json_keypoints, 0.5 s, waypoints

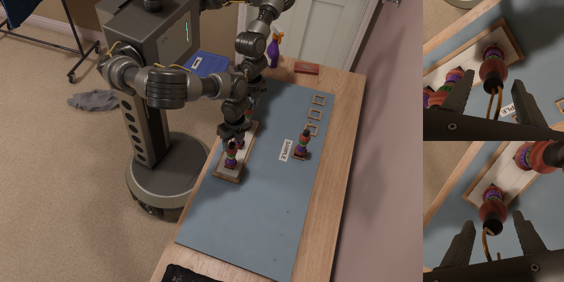R 498 -190 182, 0 -1 -100, 45 89 -1, 51. L 460 12 181, 0 0 -100, 58 82 0, 51. Camera 825 -878 1236, -31 51 -81, 86 52 0
{"right": {"points": [497.9, -189.8, 302.1, 481.8, -222.0, 182.3, 513.6, -158.9, 181.9]}, "left": {"points": [460.2, 11.6, 301.3, 480.7, 40.7, 181.4, 439.9, -17.2, 181.3]}}

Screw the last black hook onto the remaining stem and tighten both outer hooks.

{"right": {"points": [497.7, -189.0, 302.6, 491.5, -207.4, 182.8, 502.6, -172.4, 182.5]}, "left": {"points": [460.2, 12.1, 301.1, 467.8, 27.7, 181.1, 452.7, -3.3, 181.1]}}
